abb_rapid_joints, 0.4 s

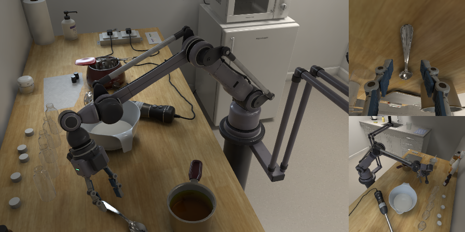R joints -17 45 109 25 99 -109, 502 261 54, -28 36 -89, -79 -62 0, 48. Camera 460 818 736, -19 -77 -60, -97 23 0
MoveAbsJ [-17.2,45.4,109.0,25.4,99.2,-109.0], vmax, fine, tool0;
g_MoveTo 47.8;

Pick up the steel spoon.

MoveAbsJ [-17.3,45.4,109.6,25.7,98.9,-108.8], vmax, fine, tool0;
